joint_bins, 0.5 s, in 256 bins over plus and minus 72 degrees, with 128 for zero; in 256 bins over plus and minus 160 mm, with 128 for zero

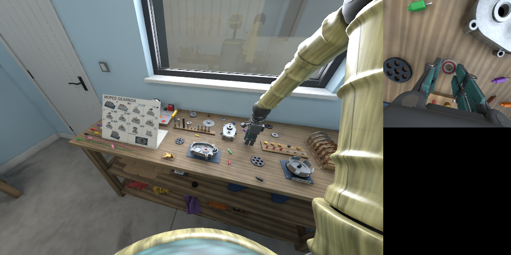R joints 142 18 -13 108 -10 -31 99, 675 -449 47, 0 1 -100, 93 -37 0, 34. Torso joints 617. Base. Camera 136 -12 618, 78 -10 -62, -13 -99 0

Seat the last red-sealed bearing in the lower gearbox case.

137 119 133 134 131 124 135 0 128 128 128 128
